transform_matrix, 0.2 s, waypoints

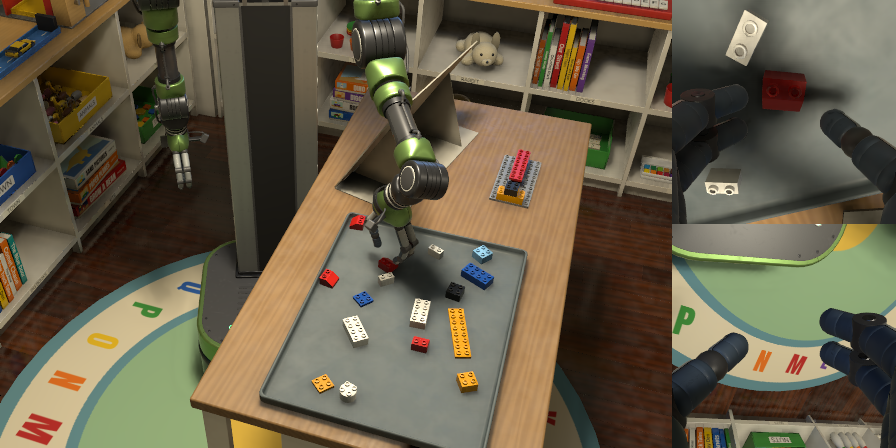R -77 -253 627, 38 8 -92, 90 19 39, 45, tips 0 -32 145, 12 30 147, -12 30 147. L 459 260 841, 0 0 -100, -72 -69 0, 45, tips 0 32 145, 12 -30 146, -12 -31 146. Base. Camera 1704 70 1989, -76 5 -65, 5 100 1
right matrix: -0.202 0.904 0.377 -0.077 0.979 0.186 0.078 -0.253 0.000 0.385 -0.923 0.627; gripper: 0.045; thumb: 0.000 -0.032 0.145; index: 0.012 0.030 0.147; middle: -0.012 0.030 0.147
left matrix: 0.692 -0.721 -0.003 0.459 -0.721 -0.692 0.002 0.260 -0.004 0.001 -1.000 0.841; gripper: 0.045; thumb: 0.000 0.032 0.145; index: 0.012 -0.030 0.146; middle: -0.012 -0.031 0.146
base: 0.000 0.000 0.000

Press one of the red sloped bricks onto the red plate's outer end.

right matrix: -0.202 0.903 0.378 -0.077 0.979 0.187 0.077 -0.252 -0.001 0.386 -0.923 0.627; index: 0.012 0.031 0.147; middle: -0.012 0.031 0.147
left matrix: 0.692 -0.722 -0.002 0.460 -0.722 -0.692 -0.001 0.259 0.000 0.002 -1.000 0.840; gripper: 0.046; index: 0.012 -0.031 0.146
